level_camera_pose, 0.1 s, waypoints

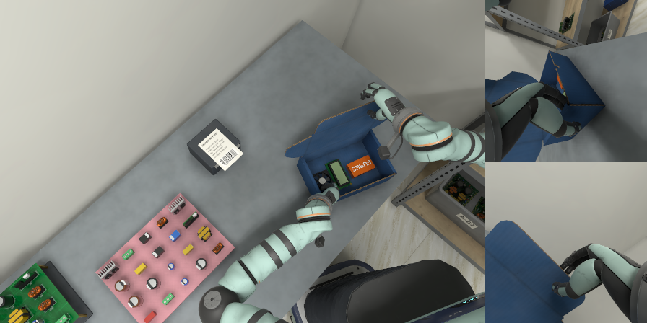R 300 806 433, -16 91 39, -34 -42 84, 27, tips 13 20 104, 18 59 105, 3 59 105. L 212 1031 266, -22 91 36, -85 0 -53, 31, tips 13 -17 105, 18 -61 105, 3 -61 105. Base. Camera 1096, 0 94 33, 100 0 0
R575702358484591539466458584027t500500500i500500500m500500500 L553758317478591536415500447031t500500500i500500500m500500500 B500500500

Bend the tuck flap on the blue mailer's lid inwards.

R575702358485591538466459584028t500499500i500501500 L553758317477591535416500446030t500499500 B500501500
